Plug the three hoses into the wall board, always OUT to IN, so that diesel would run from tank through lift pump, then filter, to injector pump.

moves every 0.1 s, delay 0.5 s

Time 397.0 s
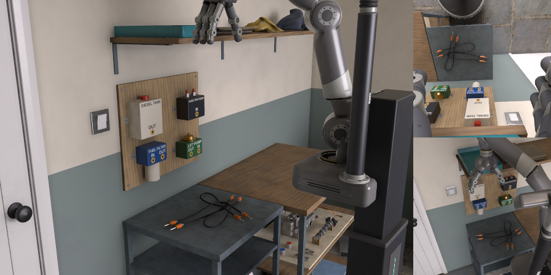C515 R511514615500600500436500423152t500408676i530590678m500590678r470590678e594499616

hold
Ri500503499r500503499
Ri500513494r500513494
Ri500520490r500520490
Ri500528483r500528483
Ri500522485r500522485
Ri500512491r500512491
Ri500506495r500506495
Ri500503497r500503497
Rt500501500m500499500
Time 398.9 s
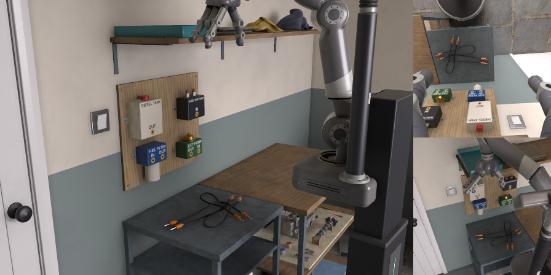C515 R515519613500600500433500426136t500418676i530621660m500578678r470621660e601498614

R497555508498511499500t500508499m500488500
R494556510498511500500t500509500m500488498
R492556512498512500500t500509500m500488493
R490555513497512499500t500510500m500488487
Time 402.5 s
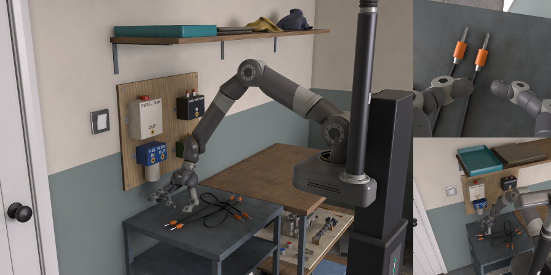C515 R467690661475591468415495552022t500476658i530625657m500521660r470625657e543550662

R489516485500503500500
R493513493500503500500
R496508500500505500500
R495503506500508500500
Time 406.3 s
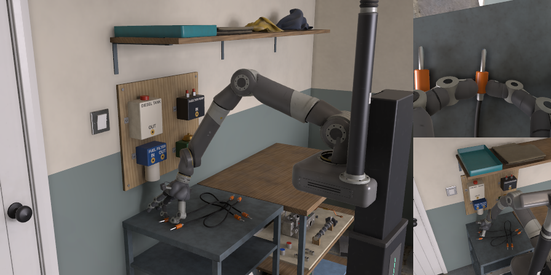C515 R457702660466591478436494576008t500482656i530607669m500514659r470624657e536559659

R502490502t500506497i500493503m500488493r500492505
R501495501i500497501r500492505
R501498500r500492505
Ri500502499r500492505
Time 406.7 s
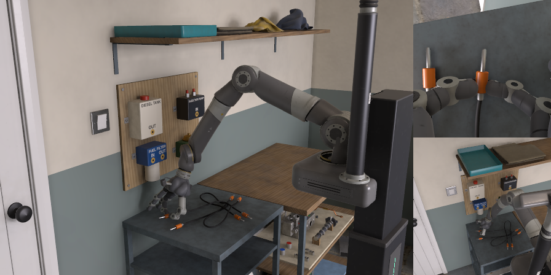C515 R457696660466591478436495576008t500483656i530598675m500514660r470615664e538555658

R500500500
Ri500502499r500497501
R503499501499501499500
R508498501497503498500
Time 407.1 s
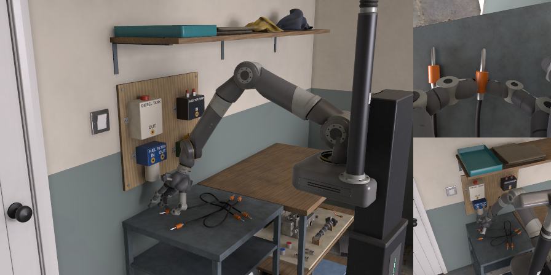C515 R458693661466591477436495576008t500482656i530591678m500514660r470606671e539551657

R516495503493507496500i500501500r500497501
R523492506490511494500
R526489510487513493500t500508496m500487492r500496502
R528487512486514493500t500507497m500488494r500497501e512492510
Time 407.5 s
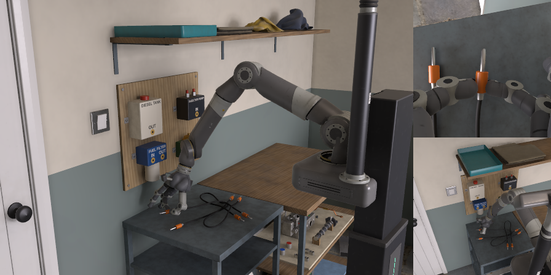C515 R458693661466591477436495576008t500482656i530593677m500514660r470599675e539551657

R525484517485516494500t500509496m500485492
R521482521485516494500t500510495m500482490
R519481526486516495500t500512493m500480487
R516479529487516496500t500514492m500477485r500501500
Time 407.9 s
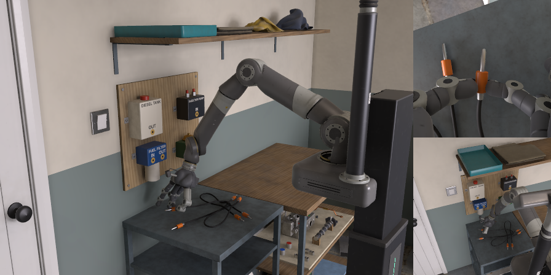C515 R466690663469591471446509584008t500482656i530595676m500514660r470597675e542549659

R515478529487517497500t500513492m500479486r500500501
R515479529487517498500m500477485r500500501
R515480529487516499500t500515491m500475483r500499500
R515480530487516500500t500516490m500474482r500500499
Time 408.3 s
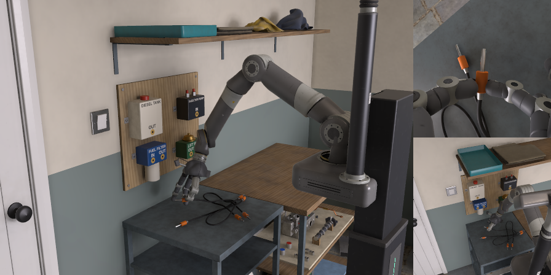C515 R476682671469586459470532590008t500482656i530594676m500514660r470594676e548546665

R516479529487516501500t500518490m500472481
R517479528488517501500
R519479527488516502500
R519479526488516503500t500515491m500474483r500499501
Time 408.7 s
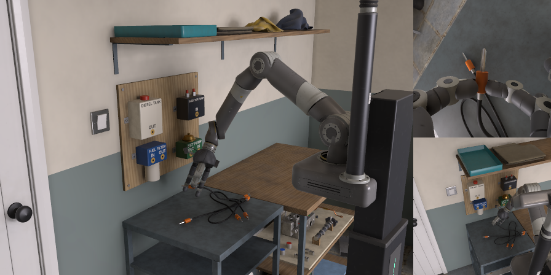C515 R483673683460578452495551586008t500483656i530594676m500514660r470595677e556543672

R518480527489516503500t500513492i500499500m500478486
R516480528489515504500t500512493m500479487r500498501
R508484528491513504500t500509495i500497501m500484491r500497501
R497490529493511503500i500499501m500484492r500498500
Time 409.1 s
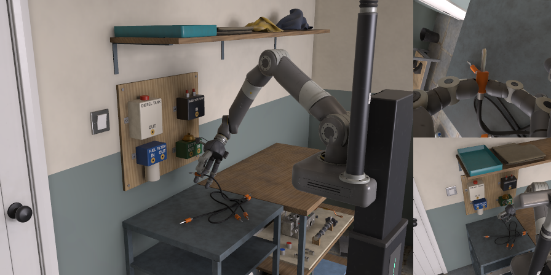C515 R489663696447568450515566574007t500483657i530594676m500514660r470594676e565542679

R490496523496507502500t500508496m500486493r500501500
R489499514498503501500i500501500m500486492
R493501506t500510495i500501499m500483490r500502499
Rt500508496m500486492
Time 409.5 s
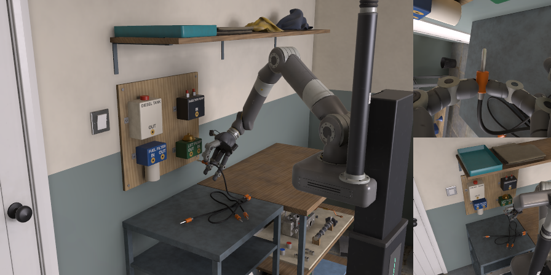C515 R496654709432557454527578556007t500483657i530593677m500514660r470593677e575540684

R500500500
hold
Ri500501500r500501500
R498499501500499500500
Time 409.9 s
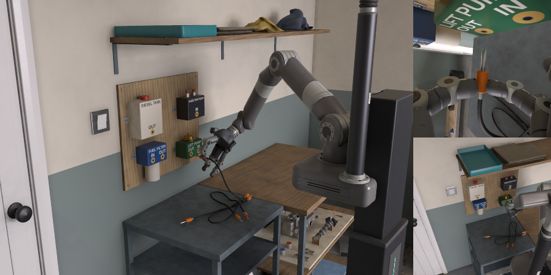C515 R492652717427553457530582549008t500483657i530593677m500514661r470594677e576544687

R494497505499497498500
R492497506498496497500
R493498505
R495499503
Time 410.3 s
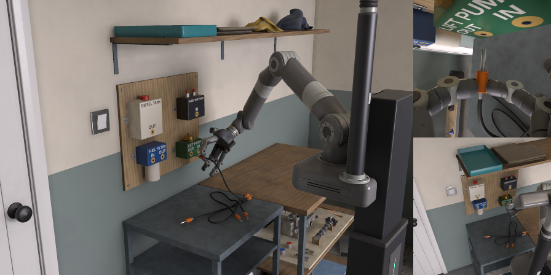C515 R492652718427553457530582549008t500483657i530593676m500514661r470594676e576544687

R496499503
R496499503
R496500503
R497500502
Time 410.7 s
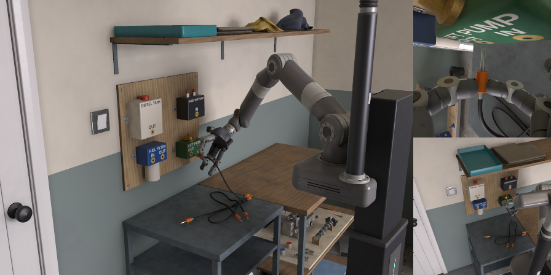C515 R489651720430554453530582549008t500483657i530594676m500514661r470595676e574547688

R498499501
hold
R500500500
R500500500
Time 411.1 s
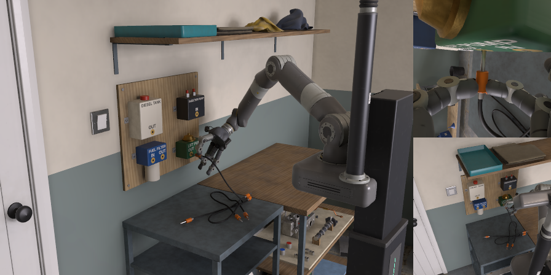C515 R488651721430554453530582549008t500483657i530594676m500514661r470595676e573548688

hold
R499500500
R497500502
R495500503
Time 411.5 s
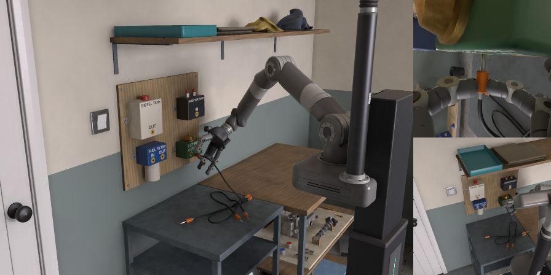C515 R487651721430554453530582549008t500483657i530594676m500514661r470595676e573549688

R494500504t500509495m500484491
R494499505t500511494m500481489
R495499504500500499500t500513493m500478487
R497500501t500515491m500476484
R498499501500500500500t500516490m500473482
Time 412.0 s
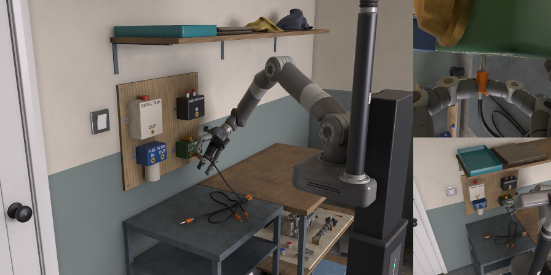C515 R487651722430554453530582549008t500483657i530594676m500514661r470595676e572550689

Rt500518488m500471479
R499500501t500516490m500474483
Rt500507496m500488494
R500500500501500500500t500499500m500500501
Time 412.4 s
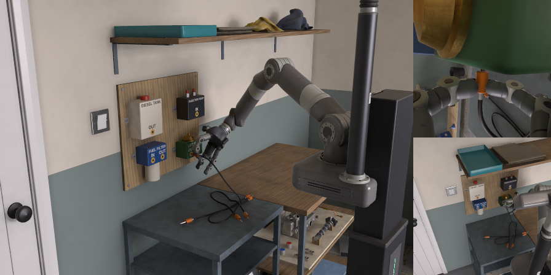C515 R485651723430554453530582549008t500483657i530594676m500514660r470595676e571551689

Rt500498500m500502500
R500499499t500497500m500503500
R502500497t500496500m500503499
R504502495499501499500m500503499
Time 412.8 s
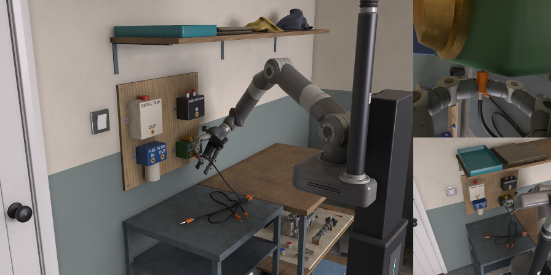C515 R485651723430554453530582549007t500483657i530594676m500514660r470595676e571551689

R505503494t500499500
R505502493499501499500i500511494r500511494
R504502495i500517491r500519489
Rt500500501i500517490r500520488
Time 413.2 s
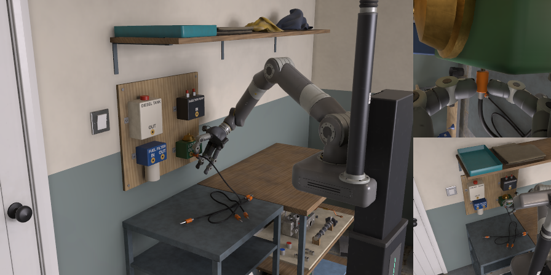C515 R485651723430554453530581549013t500481657i530594676m500517661r470595676e571550689

Ri500516489r500518488
Ri500514489r500511492
Rt500502500i500512491m500497500r500509493
Rt500505500m500495500
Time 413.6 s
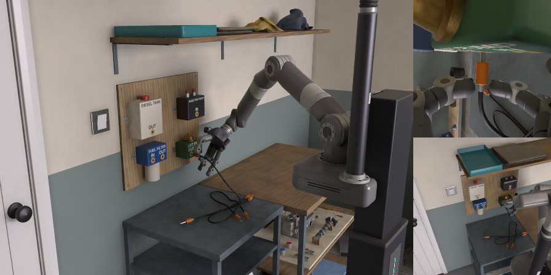C515 R487652720430555454532582548017t500479657i530600674m500519660r470600674e572548688

Rm500495500
Rt500504500m500495500
Rt500501500m500495500
Rt500498500m500495500
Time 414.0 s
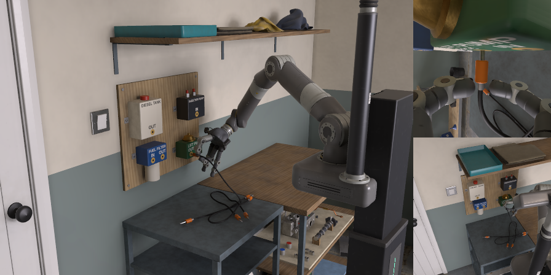C515 R487652720430555454532582548017t500479658i530620661m500519660r470621660e572548688

Rt500501499m500497498
Rt500509495i500497503m500486492r500497503
Rt500516491i500493506m500478484r500493506
Rt500519488i500491508m500473480r500491508
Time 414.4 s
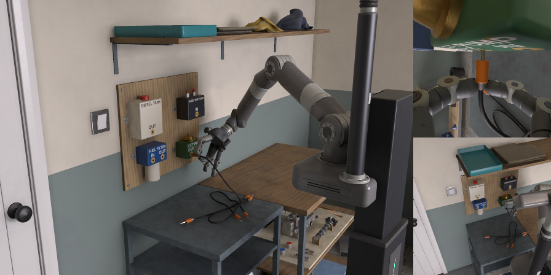C515 R487652720430555454532582548007t500483658i530625657m500514660r470625657e572548688

Rt500517490i500492506m500474482r500492506
Rt500513493i500492506m500479487r500492506
Rt500510495i500490507m500483491r500490507
Rt500508496m500485492
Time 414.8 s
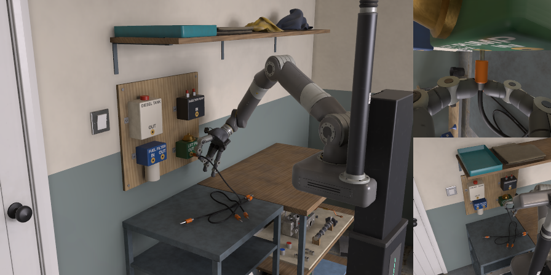C515 R488652720430555454532582548004t500484657i530623658m500511660r470623658e572548688

Rt500509496i500499500r500499500
hold
hold
R498500502
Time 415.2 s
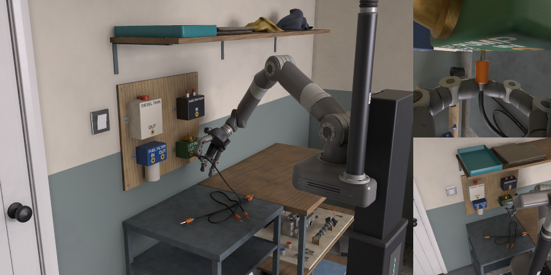C515 R487652720430555453532582548002t500485657i530610669m500511659r470610669e572548688

R495500504
R493499505t500511494i500507496m500482489r500507496
R491499506t500513492m500479486
R489500507t500515491m500476484
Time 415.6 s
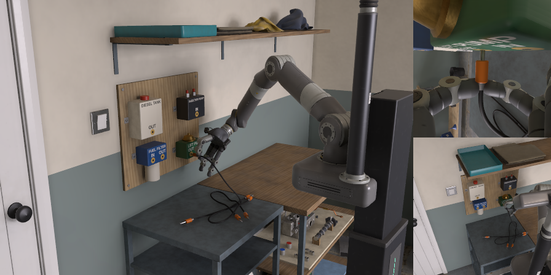C515 R488652720430555454532582548003t500485658i530602674m500511660r470602674e572548688

R488500509t500517490m500473482
R487499510t500519489m500471480
R487500510t500519488m500470478
hold
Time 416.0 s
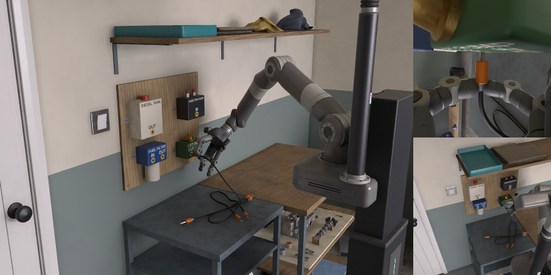C515 R487652720430555453532582548003t500485657i530603674m500511659r470603674e572549688

hold
R490500509
R488499510
hold
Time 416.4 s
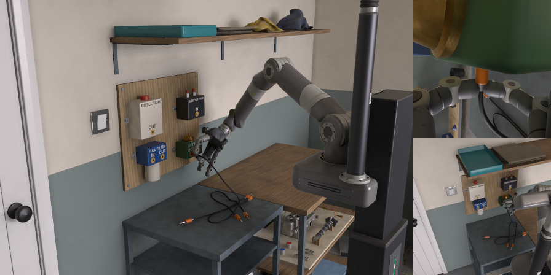C515 R484652721430555453532582548002t500485657i530607671m500510659r470607671e571551688

hold
R491499508
R495499506
R498500504499499499500
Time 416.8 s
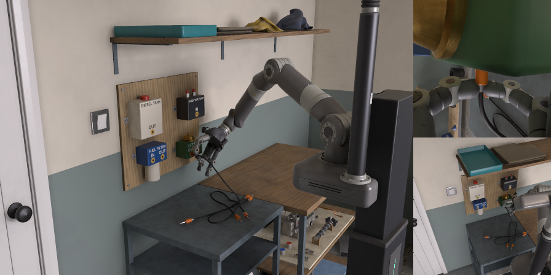C515 R484652722430555454532582548002t500485656i530607671m500510659r470607671e570551689

R500500502
R503500500
R505500498
R505500498
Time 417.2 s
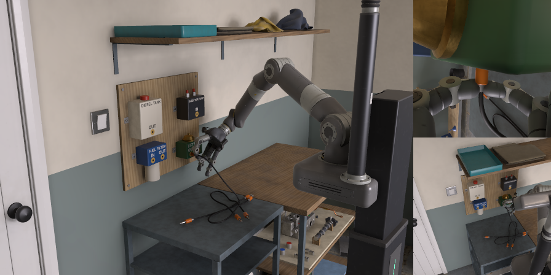C515 R484652722430555454532582548002t500485656i530607671m500510659r470607671e571551688

R505500498
hold
hold
R501499499
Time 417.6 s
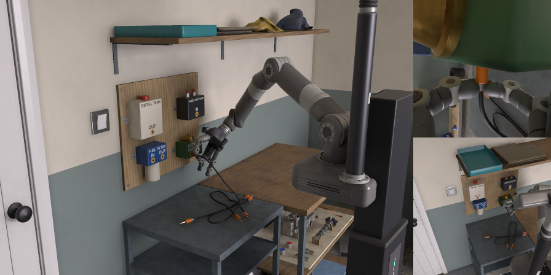C515 R485652721430555454532582548002t500485657i530607671m500510659r470607671e571550688

hold
hold
hold
R501499500
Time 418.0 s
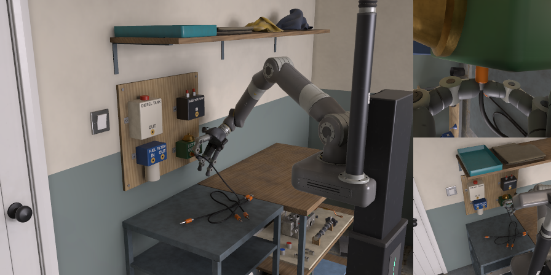C515 R485652721431555453533582547001t500485657i530607671m500510659r470607671e571550688

hold
hold
hold
hold
R500500500
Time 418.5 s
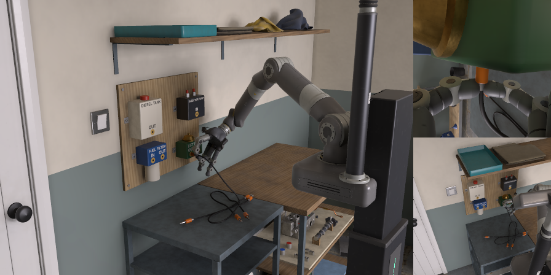C515 R485652721431555453533582547001t500486657i530607671m500510659r470607671e571550688

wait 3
Rt500518489i500502498m500471480r500502498
Rt500509494i500505496m500483489r500505496
Rt500497500i500514489m500501498r500514489
Rt500491502m500511501
Rt500490502m500512501
Rt500492501i500509493m500511501r500509493
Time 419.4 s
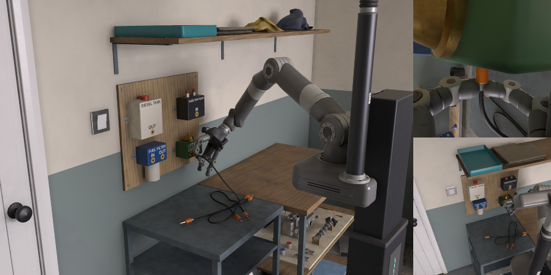C515 R485652721431555453533582547001t500486657i530607671m500510659r470607671e571550688

Rt500497500m500504501
hold
R503499499i500505496m500499500r500505496
R510498498i500505496r500505496
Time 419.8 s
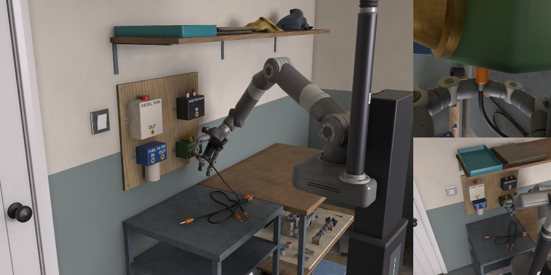C515 R485652721431555453533582547008t500482657i530612668m500514659r470612668e571550688

R518495497i500505495r500505495
R525493497i500503497m500499500r500503497
R527488493501498500500i500503497r500503497
R524483483504495498500i500505496r500505496
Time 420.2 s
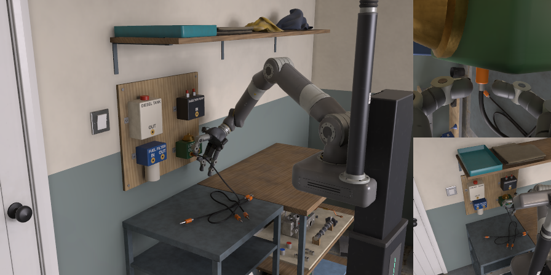C515 R485652721431555453533582547024t500476658i530619662m500523660r470619662e571550688

R516478474508491496500
R506477468511488495500i500503497r500503497
R498478465512486495500
R495480463513485495500
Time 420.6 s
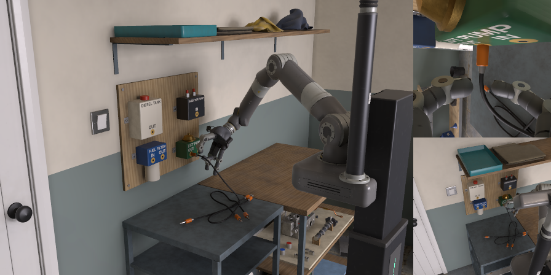C515 R492650720431555453533582547023t500476658i530621660m500522660r470621660e575546688

R495484462514484496500
R496489460515484497500
R496496461515484498500
R495505464515483498500
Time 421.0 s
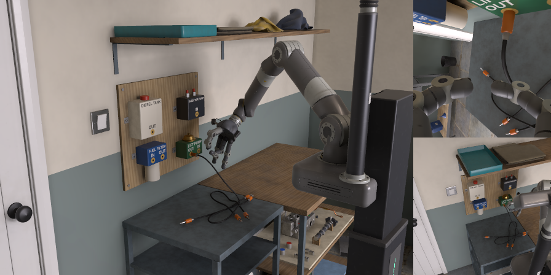C515 R500641710438563453530574560022t500476658i530625657m500522660r470625657e578532678

R493515468515483499500
R491524472514483500500
R491531476513483501500
R492537480512484502500
